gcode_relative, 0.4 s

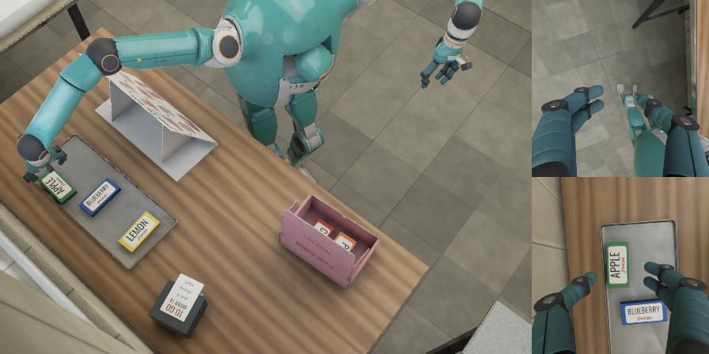R 8 -830 142, -33 -11 -94, -32 95 0, 66, tips 0 -42 145, 12 41 147, -12 41 146. L 371 298 247, 7 -17 -98, -1 -99 17, 46, tips 0 32 146, 12 -31 146, -12 -31 146. Base. Camera 952 -596 1479, -40 21 -89, 49 87 -1

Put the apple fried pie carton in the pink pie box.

T1 G91 G1 X-3.1 Y-4.0 Z0.6 A-0.2 B0.1 C-0.6 S66.4
T2 G91 G1 X0.0 Y0.0 Z0.0 A0.0 B0.0 C0.0 S46.4
